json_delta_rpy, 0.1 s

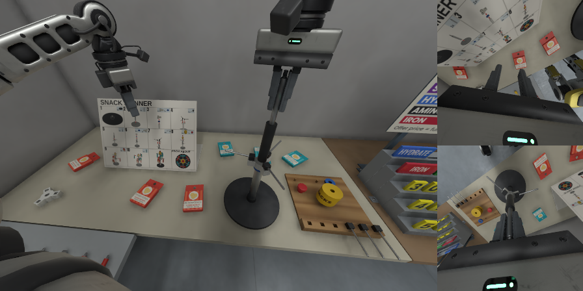R 426 13 379, 0 0 -100, 1 100 0, 12. L 419 420 302, 0 0 -100, -50 -87 0, 36. Base. Head 20 40. Camera 120 29 506, 72 26 -64, 34 -94 0

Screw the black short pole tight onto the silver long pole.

{"right": {"position": {"x": -0.4, "y": -0.1, "z": 0.0}, "rotation": {"roll": 0.0, "pitch": 0.0, "yaw": -12.1}, "grip": 0.00}}
